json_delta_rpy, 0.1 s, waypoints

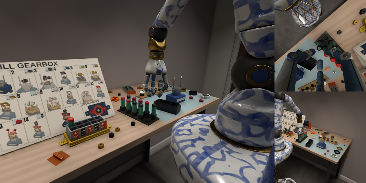R 394 50 130, 0 1 -100, 86 51 0, 31, tips 0 -24 147, 20 12 147, -20 11 146. Base. Camera -84 436 332, 81 -50 -30, -52 -85 2

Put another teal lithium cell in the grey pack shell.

{"arm": {"position": {"x": 0.4, "y": -3.6, "z": -7.0}, "rotation": {"roll": -0.3, "pitch": -0.4, "yaw": -0.4}, "grip": 0.21, "thumb": {"thumb_x": 0.0, "thumb_y": -0.1, "thumb_z": 0.0}, "index": {"index_x": -0.8, "index_y": -0.3, "index_z": -0.2}, "middle": {"middle_x": 0.0, "middle_y": 0.1, "middle_z": 0.0}}, "base": {"forward": -0.2, "left": -0.3, "turn_left": 0.0}}
